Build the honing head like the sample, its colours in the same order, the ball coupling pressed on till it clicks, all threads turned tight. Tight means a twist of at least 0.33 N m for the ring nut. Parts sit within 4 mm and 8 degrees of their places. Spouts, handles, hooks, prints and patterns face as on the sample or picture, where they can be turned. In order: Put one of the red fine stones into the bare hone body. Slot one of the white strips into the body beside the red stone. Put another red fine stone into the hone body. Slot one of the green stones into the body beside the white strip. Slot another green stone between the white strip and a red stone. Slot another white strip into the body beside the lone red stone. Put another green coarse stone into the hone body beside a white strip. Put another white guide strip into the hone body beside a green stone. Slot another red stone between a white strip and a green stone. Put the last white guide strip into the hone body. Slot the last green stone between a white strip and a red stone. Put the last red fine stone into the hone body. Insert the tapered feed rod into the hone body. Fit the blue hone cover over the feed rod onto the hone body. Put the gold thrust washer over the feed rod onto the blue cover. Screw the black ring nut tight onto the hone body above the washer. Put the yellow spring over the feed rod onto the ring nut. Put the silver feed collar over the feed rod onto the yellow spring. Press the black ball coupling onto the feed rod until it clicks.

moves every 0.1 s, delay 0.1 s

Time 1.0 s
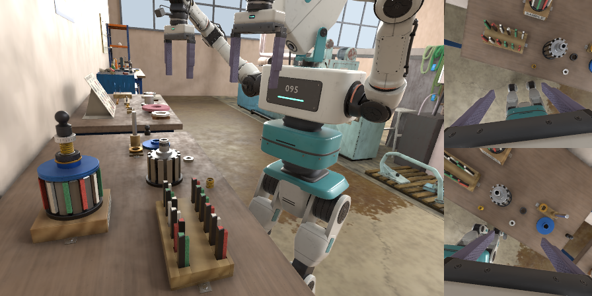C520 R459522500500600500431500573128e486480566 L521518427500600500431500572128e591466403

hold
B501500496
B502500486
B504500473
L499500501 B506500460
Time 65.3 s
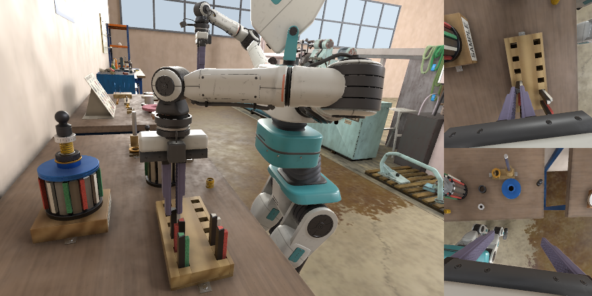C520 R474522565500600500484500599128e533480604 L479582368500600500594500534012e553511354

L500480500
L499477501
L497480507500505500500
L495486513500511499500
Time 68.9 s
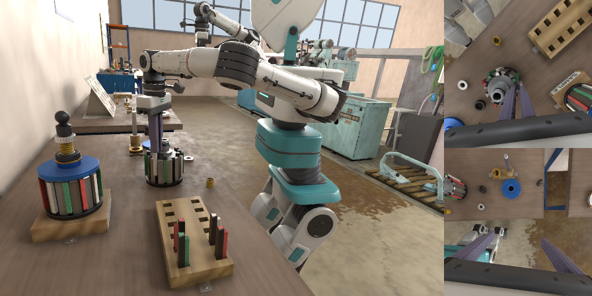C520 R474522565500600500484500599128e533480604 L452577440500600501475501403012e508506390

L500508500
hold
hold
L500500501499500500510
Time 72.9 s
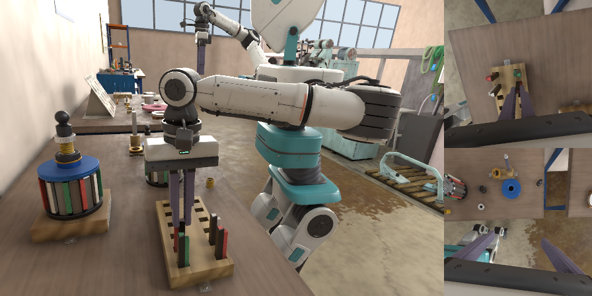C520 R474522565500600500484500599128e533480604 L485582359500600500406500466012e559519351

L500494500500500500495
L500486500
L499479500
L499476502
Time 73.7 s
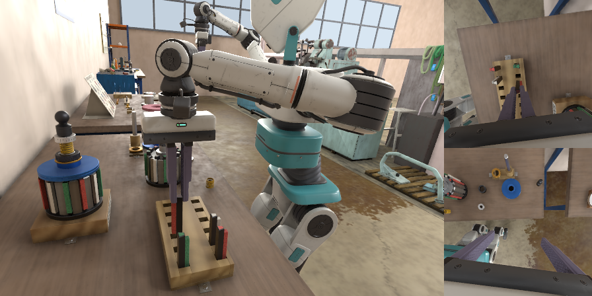C520 R474522565500600500484500599128e533480604 L482571365500600500407501463012e556516352

L475487552500492500500e466482514
L474486555500492500500e465482517
L473486556500492501500e462484521
L472486556500491501500e462484525
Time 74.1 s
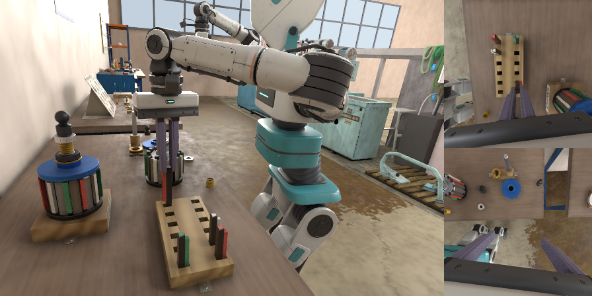C520 R474522565500600500484500599128e533480604 L471565388501600500412500452012e541509358

L473487556501491500500e462485529
L473486555501492501500e463486532
L473488555500492501500e464487536
L473490556500491501500e465489541
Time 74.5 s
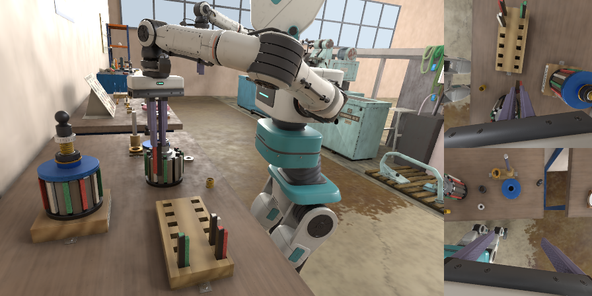C520 R474522565500600500484500599128e533480604 L460559413500600500420500441012e524502372

L474494554500492501500e469492542
L476496549500493500500
L481498539500494501500
L486499529501495501500
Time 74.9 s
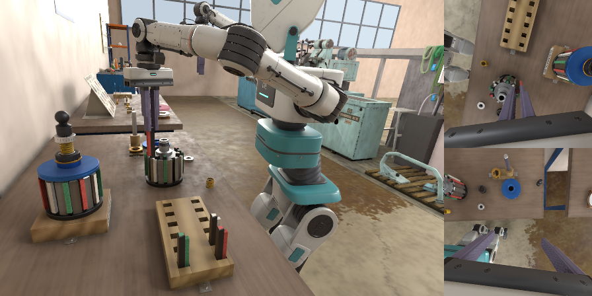C520 R474522565500600500484500599128e533480604 L449556436501600500427500431012e510499391

L491499517
L495500509
hold
hold
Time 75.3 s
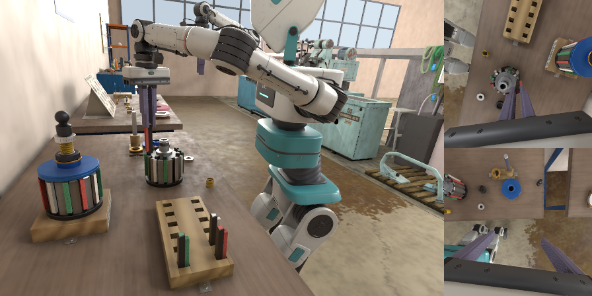C520 R474522565500600500484500599128e533480604 L446556443500600500430500429012e506499399

L500499500500499500500
L500499500
hold
hold
L501504500
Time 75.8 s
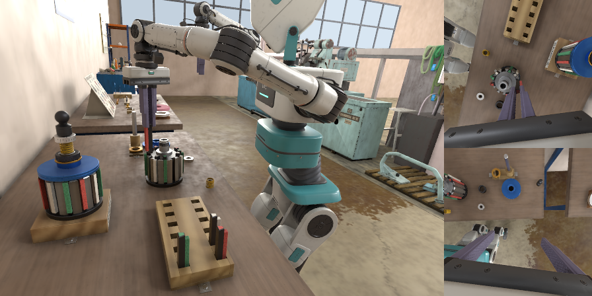C520 R474522565500600500484500599128e533480604 L446556443500600500430500428012e506499399

L502509500
L501512500
L500513500
L500518500
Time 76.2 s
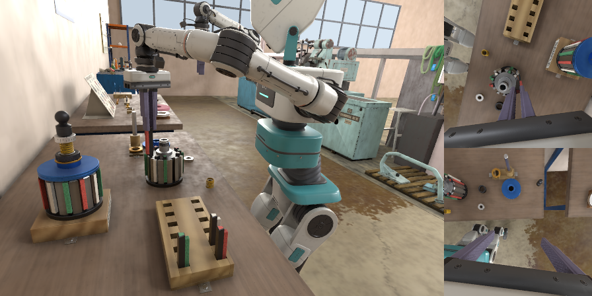C520 R474522565500600500484500599128e533480604 L446560443500600500430500428012e506500398

L501523500
L501529500
L500533500
L500529500
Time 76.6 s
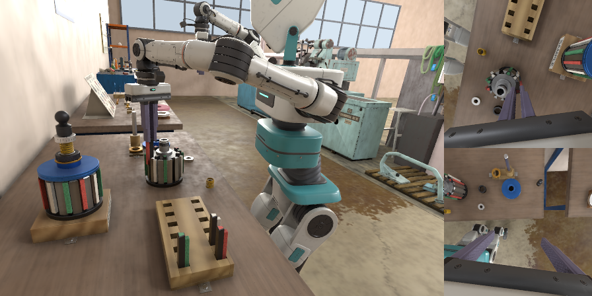C520 R474522565500600500484500599128e533480604 L446570443500600500430500428012e505505396

L500522500
L500514500
L500508500
hold
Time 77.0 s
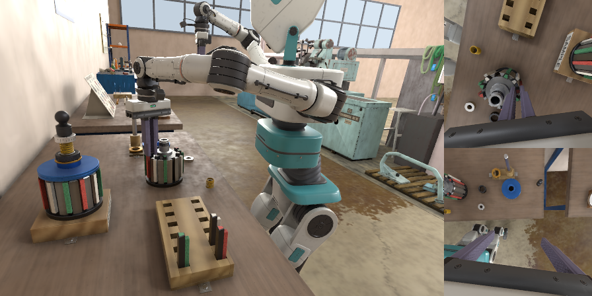C520 R474522565500600500484500599128e533480604 L446580443500600500430500428012e504509395

hold
hold
L500500500500500500510
hold
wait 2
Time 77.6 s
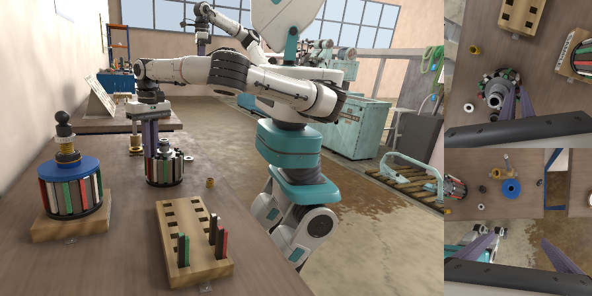C520 R474522565500600500484500599128e533480604 L446581443500600500430500428022e504510395

hold
hold
L500497500
L500490500
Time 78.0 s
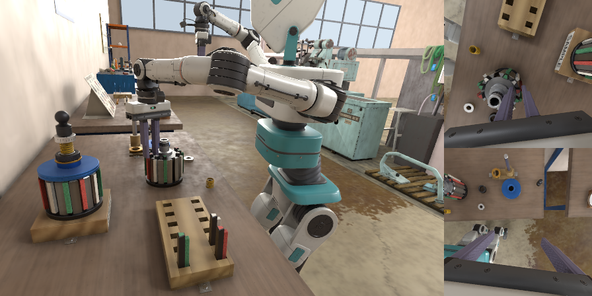C520 R474522565500600500484500599128e533480604 L446581443500600500430501428022e504510395

L500482500
L501476499
L506477493500502500505
L513485483500503500500e512489483
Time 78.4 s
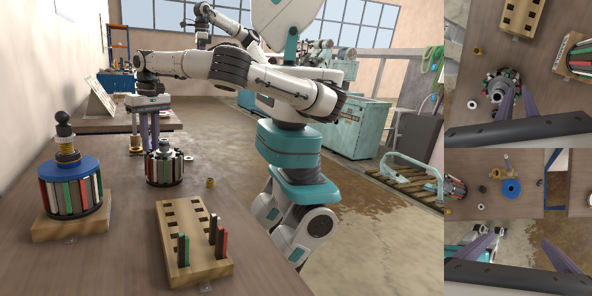C520 R474522565500600500484500599128e533480604 L446574443500600500430500428022e505507396

L521494470500505500500
L529500459500507500500
L535503452500508500500
L537504449500508499500
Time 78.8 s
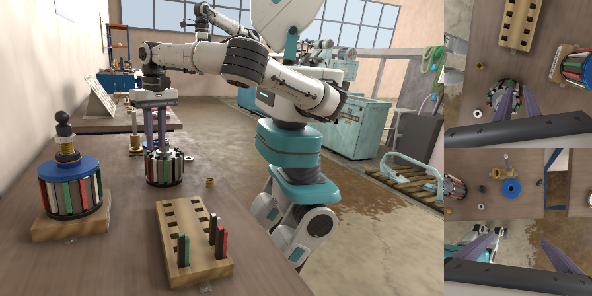C520 R474522565500600500484500599128e533480604 L455570431499600500425500434027e513504383

L538504448499508499500
L538504448499509499500
L538505448500509499500e549510468
L538505447500508499500e551511473
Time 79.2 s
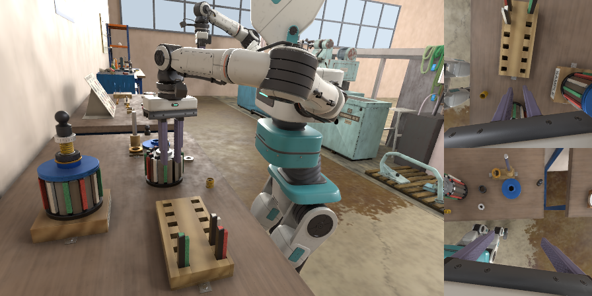C520 R474522565500600500484500599128e533480604 L471572408499600500417499444027e532508363

L538504447499508499500
L537504448499509499500
L536504450500508499500
L534504453500507499500
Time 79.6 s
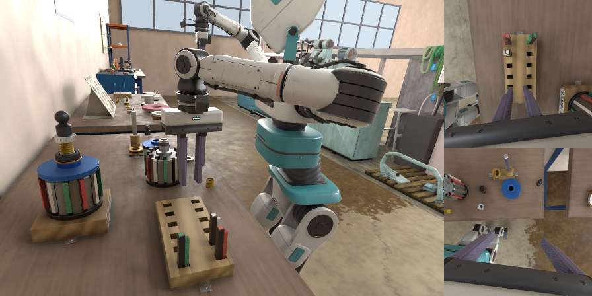C520 R474522565500600500484500599128e533480604 L487574384499600500410499456027e555515352

L528504461499507499500
L521505471499505499500
L513509482499503499500
L505516492
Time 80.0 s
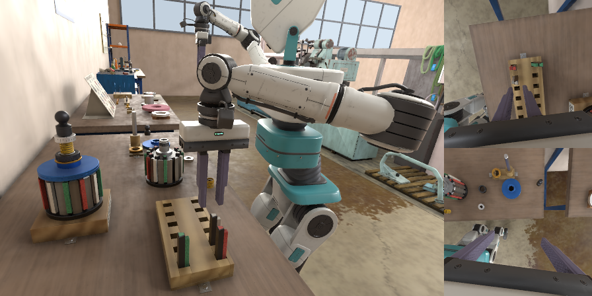C520 R474522565500600500484500599128e533480604 L500576367500600501406500465027e572522350

L501517497500500500481
L500510500
L500504500
hold
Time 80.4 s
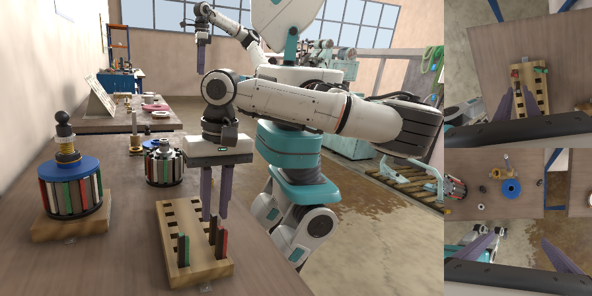C520 R474522565500600500484500599128e533480604 L501582365500600501406500466027e574524349

hold
hold
L499500500499500500495
hold
L500500500500500500500
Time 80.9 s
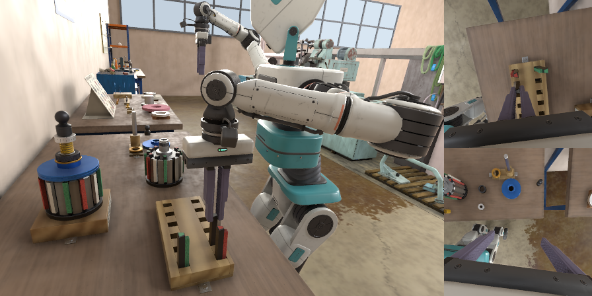C520 R474522565500600500484500599128e533480604 L501582365500600500406500466012e574524349

hold
L500499500
L500494500
L500486500
